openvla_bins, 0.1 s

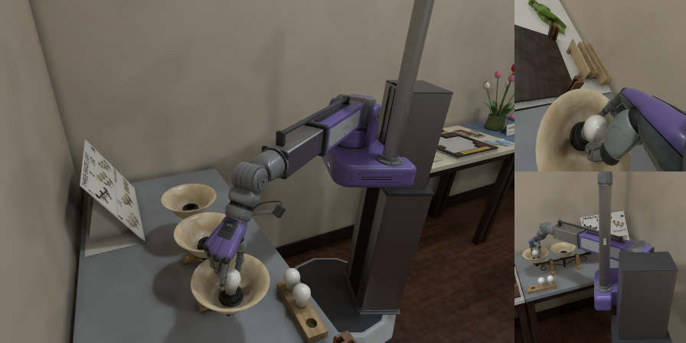R -62 241 721, -1 90 44, -50 38 -78, 28, tips 13 13 122, 14 80 123, 7 33 72, -8 29 66, -17 31 58. Base. Camera 726, 1 -90 -44

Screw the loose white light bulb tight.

128 127 127 128 128 128 88 129 129 128 128 128 128 128 128 130 128 128 128 128 128 129 128 128 128
